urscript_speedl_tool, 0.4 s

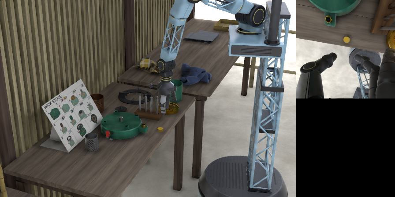R 100 1262 2489, -1 100 -5, 29 5 96, 53, tips 0 -40 176, 30 118 163, 0 37 178, -30 122 159. Base. Camera 1420, 0 43 90, 100 0 0

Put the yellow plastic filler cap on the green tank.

speedl(in_tool([0.021, 0.011, 0.168, -0.09, 0.00, 0.23]), a=5)
rq_move(165)
set_thumb([0.000, 0.000, 0.000])
set_index([0.000, 0.006, -0.004])
set_middle([0.000, 0.000, 0.000])
set_ring([0.000, 0.000, 0.000])
set_base([0.000, 0.000, 0.000])
